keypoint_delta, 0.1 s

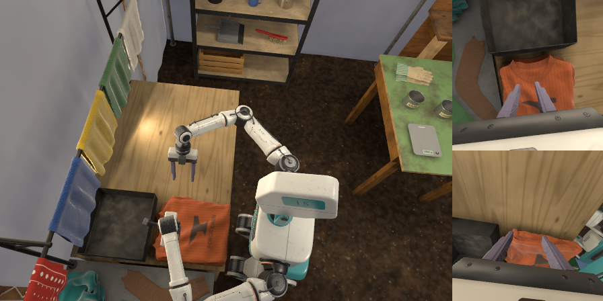R -130 1368 544, -3 91 -42, 100 0 -7, 78. L -168 1344 274, -8 99 9, 7 -9 99, 39. Base. Camera 2304, 5 89 45, 100 -6 0

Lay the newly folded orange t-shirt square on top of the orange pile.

R500502511495496494504496494 L504498528497501497497499497 B500500500
